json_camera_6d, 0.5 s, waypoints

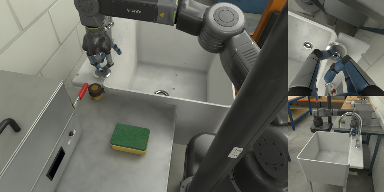R -158 -106 781, -2 66 75, -82 -44 36, 15, tips 0 -15 147, -21 0 95, -1 16 148, -104 0 137. Camera 1414, 2 -67 -75
{"arm": {"position": [-0.158, -0.106, 0.781], "rotation": [-0.570, 0.605, -0.555, -0.821, -0.440, 0.364], "gripper": 0.015, "thumb": [0.000, -0.015, 0.147], "index": [-0.021, 0.000, 0.095], "middle": [-0.001, 0.016, 0.148], "ring": [-0.104, 0.000, 0.137]}}

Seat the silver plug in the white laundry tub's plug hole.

{"arm": {"position": [-0.059, -0.133, 0.827], "rotation": [-0.727, 0.499, -0.472, -0.686, -0.551, 0.474], "gripper": 0.001, "thumb": [0.000, -0.005, 0.142], "index": [-0.021, 0.000, 0.095], "middle": [0.000, 0.001, 0.141], "ring": [-0.104, 0.000, 0.137]}}
